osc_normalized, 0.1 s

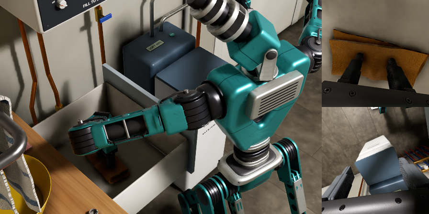R 379 -195 1018, 0 0 -100, 0 100 0, 94. L 372 354 651, 0 0 -100, -99 -11 0, 50. Camera -669 788 2041, 59 -38 -71, -54 -84 0

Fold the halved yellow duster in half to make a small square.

[0.000, 0.000, 0.000, 0.000, 0.000, 0.000, -1.00, 0.002, 0.000, -0.001, 0.000, 0.000, 0.000, -0.28]
